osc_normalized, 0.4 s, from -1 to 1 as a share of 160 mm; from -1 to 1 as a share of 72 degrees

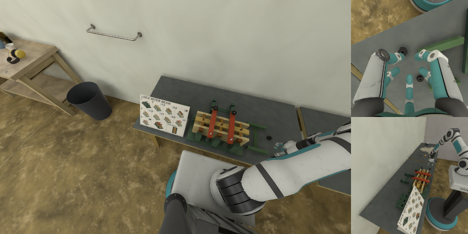R 403 -436 118, 0 0 -100, 97 25 0, 49, tips 0 -33 146, 31 -10 147, 19 26 147, -19 26 147, -30 -10 147. Base. Camera 6 203 950, 48 15 -86, 29 -96 0

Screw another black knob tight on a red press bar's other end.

[-0.034, -0.087, -0.150, 0.000, -0.003, 0.379, 0.39, 0.000, 0.000, 0.000, 0.000, 0.000, 0.000, 0.000, 0.000, 0.000, 0.000, 0.000, 0.000, 0.000, 0.000, 0.000, 0.000, 0.000, 0.000]
